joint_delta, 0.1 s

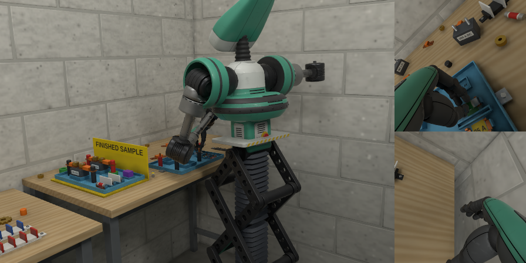R joints 81 97 -81 129 -118 61 -131, 417 -372 192, 0 0 -100, 98 -17 0, 96, tips 15 -12 123, 21 106 124, 4 106 125, -13 107 122, -28 104 102. L joints 21 12 -62 119 -15 -107 69, 343 -17 44, -1 1 -100, -97 -22 0, 1, tips 15 -38 124, 24 -53 125, 6 -55 125, -10 -41 62, -22 -40 56. Torso joints 325. Base. Camera -1055 1123 502, 76 -62 -20, -63 -77 -3

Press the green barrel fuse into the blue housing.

L517480488475492465480519t500509500i500489500m500491501r500500502l500500502 B500500500
